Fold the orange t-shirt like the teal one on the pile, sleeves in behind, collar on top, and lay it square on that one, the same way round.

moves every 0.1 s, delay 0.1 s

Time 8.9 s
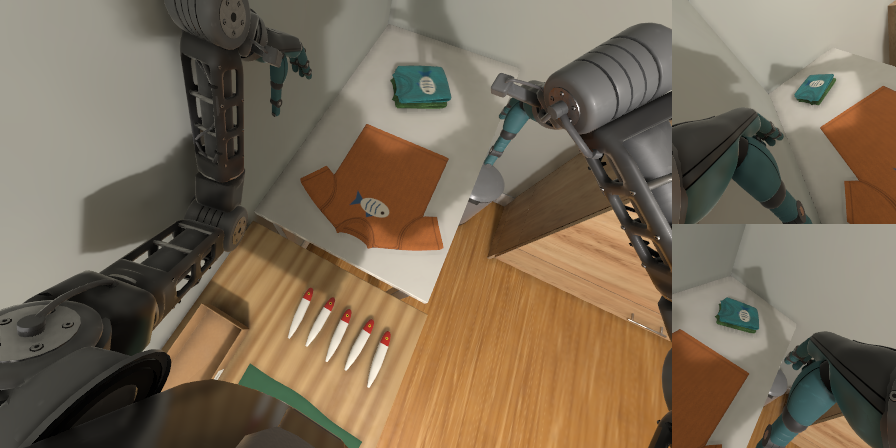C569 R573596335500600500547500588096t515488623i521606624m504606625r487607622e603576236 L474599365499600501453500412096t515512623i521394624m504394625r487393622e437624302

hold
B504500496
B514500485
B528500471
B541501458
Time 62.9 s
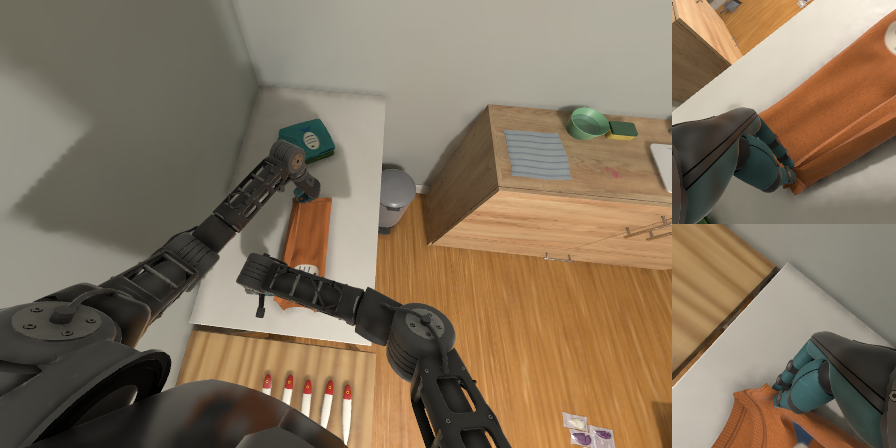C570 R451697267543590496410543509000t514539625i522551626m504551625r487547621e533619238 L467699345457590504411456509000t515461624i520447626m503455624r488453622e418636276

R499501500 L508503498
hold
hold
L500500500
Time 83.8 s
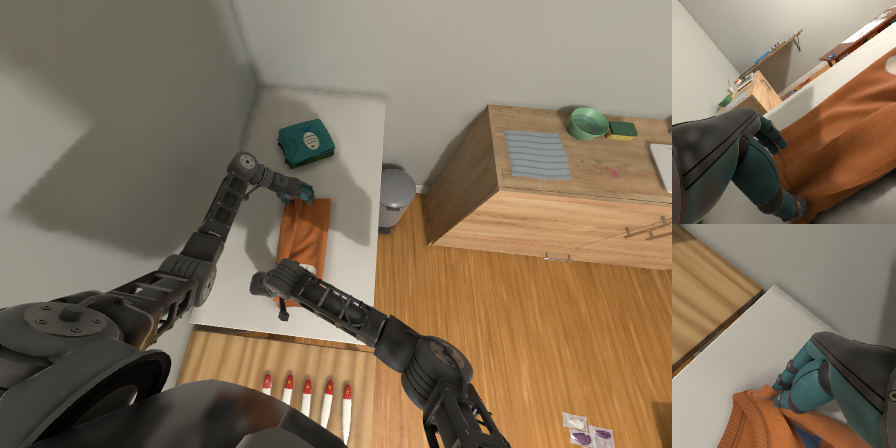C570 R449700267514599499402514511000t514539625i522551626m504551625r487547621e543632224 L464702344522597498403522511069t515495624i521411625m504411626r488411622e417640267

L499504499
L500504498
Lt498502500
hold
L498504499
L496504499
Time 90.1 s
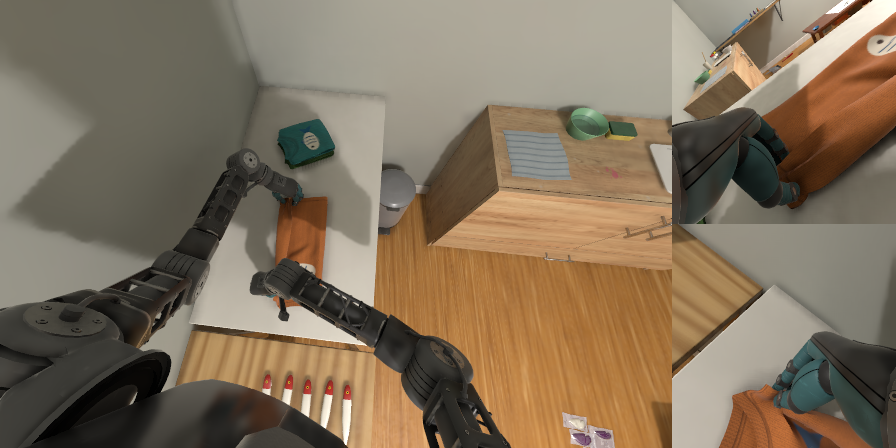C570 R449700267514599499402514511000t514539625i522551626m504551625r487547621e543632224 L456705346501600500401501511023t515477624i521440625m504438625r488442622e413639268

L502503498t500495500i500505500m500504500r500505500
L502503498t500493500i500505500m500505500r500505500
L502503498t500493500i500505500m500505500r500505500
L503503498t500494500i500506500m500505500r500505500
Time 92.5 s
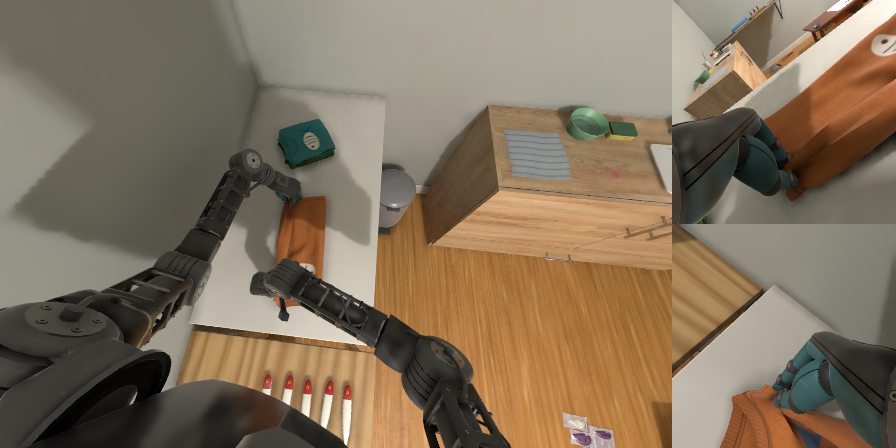C570 R450699267514599499402514511000t514539625i522551626m504551625r487547621e544632224 L458704346500600501401500511001t516467625i522451625m507450626r488453622e414639267

R507490499 L506490500499500496500
R508489500500500499500 L507488501500500496500
R509489500 L508487500500500496500
R510489499499500498500 L509487499499500496500
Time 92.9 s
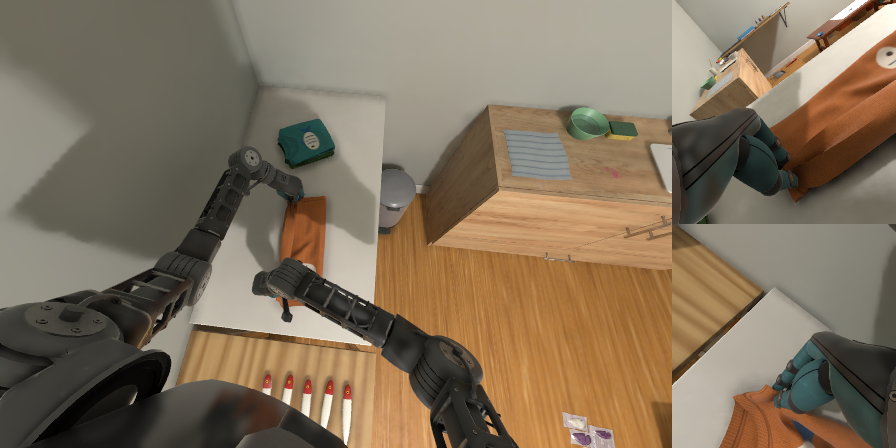C570 R453695267515599499402515511000t514539625i522551626m504551625r487547621e548632224 L460700345505600500401505511001t516467625i522451625m507450626r488453622e414639267

R510489498 L509487500499500496500
R510488499500500498500 L510487501500500496500
R511487499500500498500 L510487500499500496500
R512487498499500497500 L511487499499500495500
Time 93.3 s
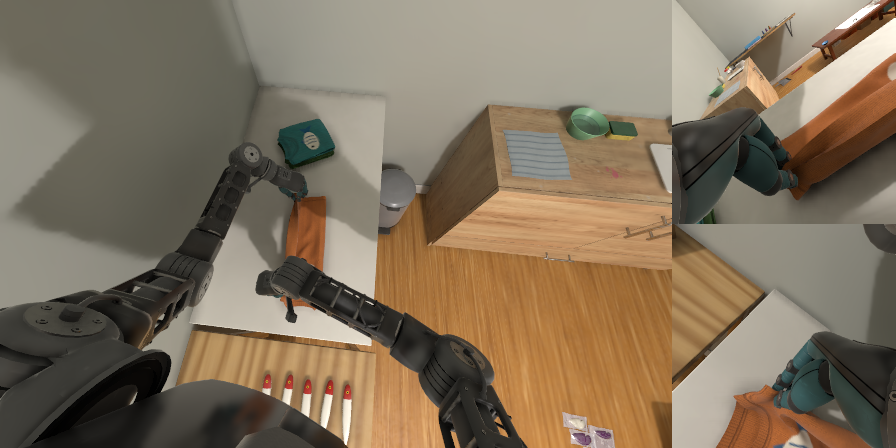C570 R457690266517598498402517511000t514539625i522551626m504551625r487547621e552630225 L465695345511599499401511511001t516467625i522450625m507450626r488453622e415640267

R512487498 L512487499500500495500
R512487499500500498500 L512488499500500495500
R513488498500500497500 L512488499499500496500
R512488498 L512487500499500496500e509501500
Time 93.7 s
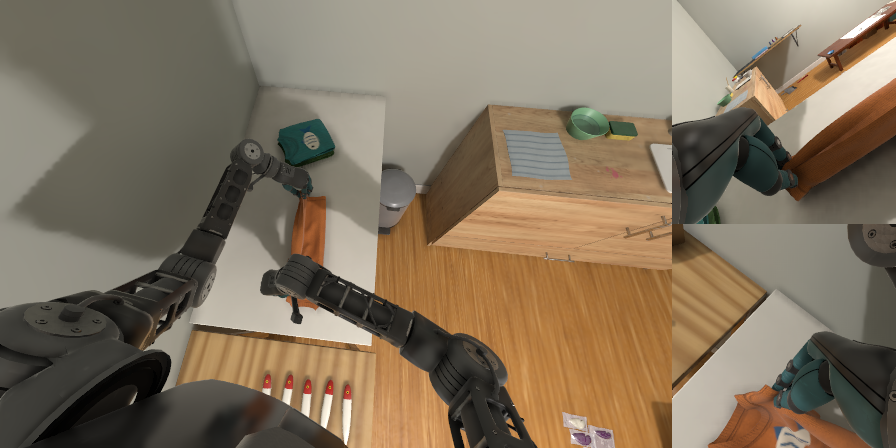C570 R463684265521598498403521511000t514539625i522551626m504551625r487547621e556629225 L470689345518598498402518511001t516467625i522450626m507450626r488453622e417640267

R512488498499500498500 L513487499499500495500
R512489498499500498500 L513489498500500495500
R512489498500500498500 L512489499500500496500
R512489499500500498500 L512489500500500497500
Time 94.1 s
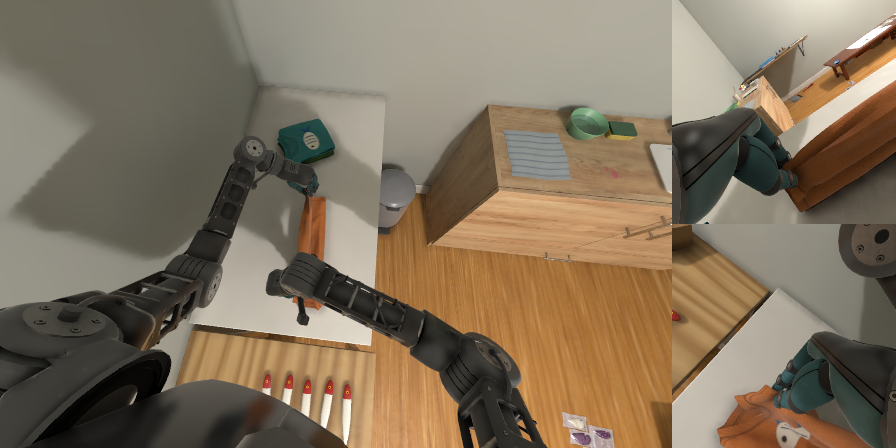C570 R467680265523597497403523511000t514539625i522551626m504551625r487547621e561627226 L475684344524597497403524510001t516466625i522450626m507450626r488453622e420641266

R512489499 L513489500499500497500
R512490499 L512490499499500496500
R511491498499500499500 L511491499
R510492498 L510492499500500497500
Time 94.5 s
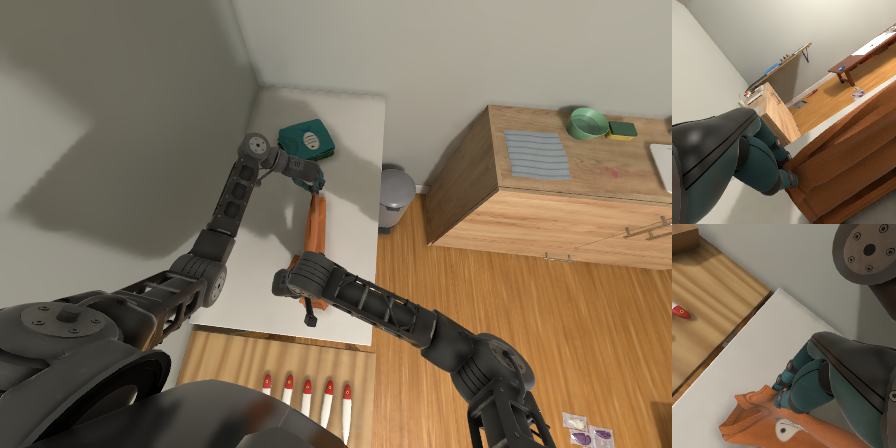C570 R473675264525597498404525511000t514539625i522551626m504551625r487547621e565626225 L481679344529596497405529510001t516466625i522450626m507450626r488453622e423641266

R510492499500500499500 L510492499500500497500
R510493499 L509493499500500497500
R508494498500500499500 L508494499
L505496500500500499500
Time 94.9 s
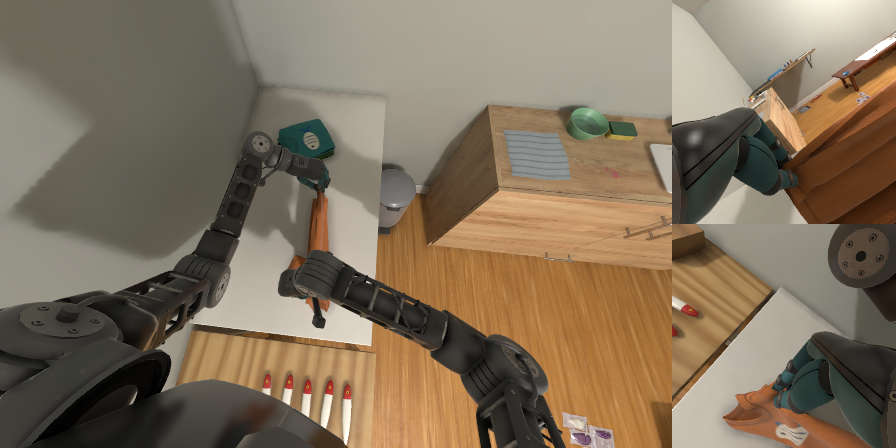C570 R477672263526596497404526510000t514539625i522551626m504551625r487547621e569624225 L485676344532595497406533510001t516466625i522450626m507450626r488453622e425641266

R501499500
hold
hold
hold
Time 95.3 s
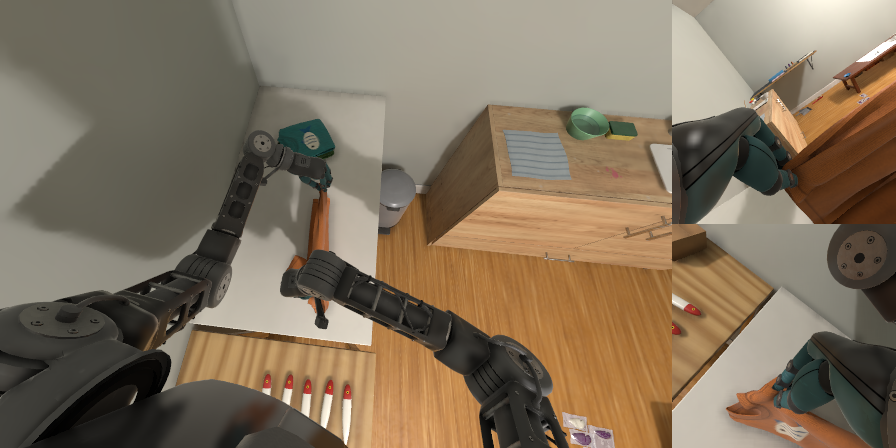C570 R479670263527596497404527510000t514539625i522551626m504551625r487547621e570624225 L487675343534594497406534510001t516466625i522450626m507450626r488453622e425641266

hold
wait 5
R503498499 L503498500
R507496499 L507497499e498499502
R510495499 L511496499e496498503
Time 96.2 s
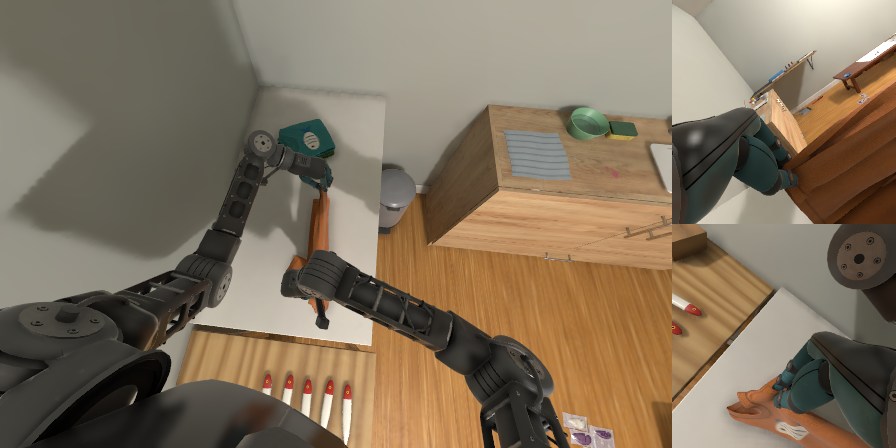C570 R479670263527596497404527510000t514539625i522551626m504551625r487547621e570624225 L487674343534594497406534510001t516466625i522450626m507450626r488453622e425641266

R511495499 L511496499e497499504
R512497498 L512497499
R513499498 L513498498
R513499498 L514499498
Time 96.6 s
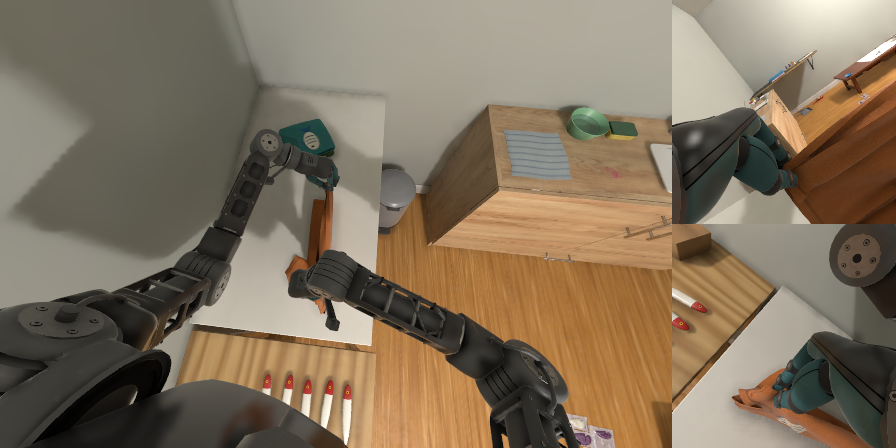C570 R485668262527596497404527510000t514539625i522551626m504551625r487547621e574623223 L493672343534594497406534510001t516466625i522450626m507450626r488453622e425641268

R513500499 L514500498
R514500499 L514500499e501498504
R514500498 L515500499e496497506
R514500498 L513500499e499497505
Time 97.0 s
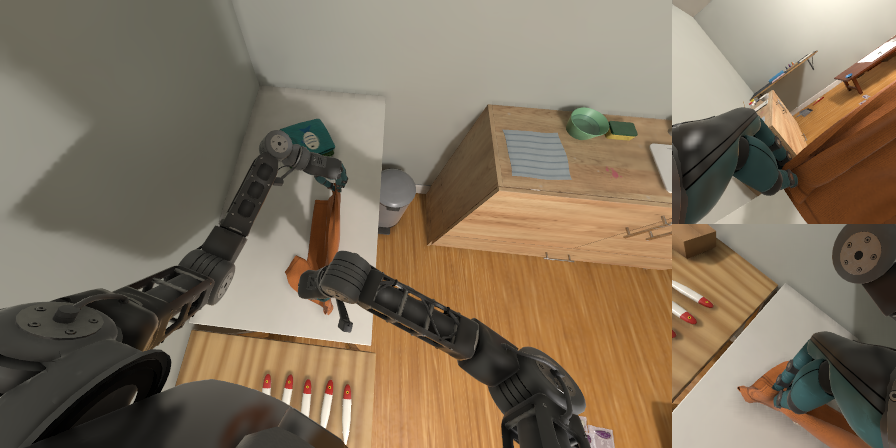C570 R491668262527596497404527510000t514539625i522551626m504551625r487547621e579622220 L499672342534594497406534510001t516466625i522450626m507450626r488453622e427640269

R514501498 L513500498
R513501498 L514501498
R512501499 L513501498
R511500499 L511501499
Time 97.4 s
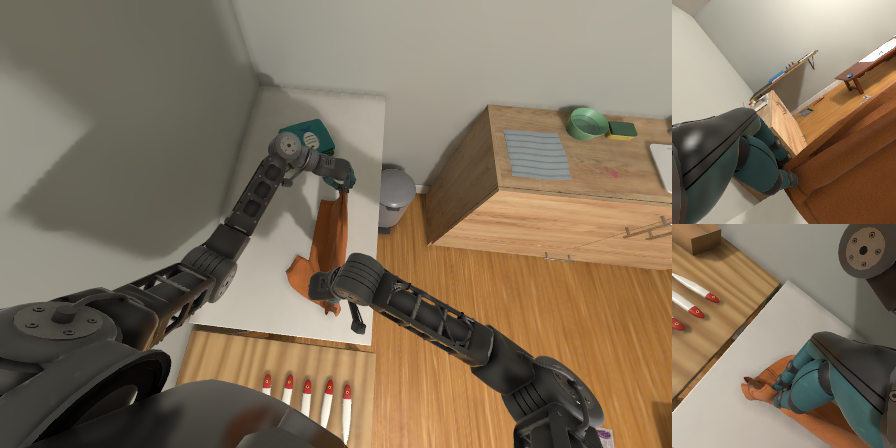C570 R496669261527596497404527510000t514539625i522551626m504551625r487547621e583621217 L505673341534594497407534510001t516466625i522450626m507450626r488453622e428640270

R509500499 L509501499
R505501499 L505500500
R501500500
hold
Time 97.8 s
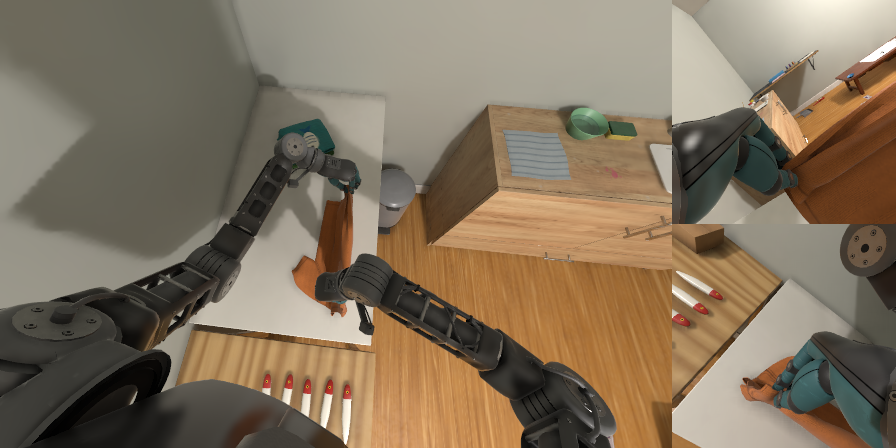C570 R500669261527596497404527510000t514539625i522551626m504551625r487547621e586620215 L508673341534594497407534510001t516466625i522450626m507450626r488453622e430640270

R500500500
hold
L500500500
hold
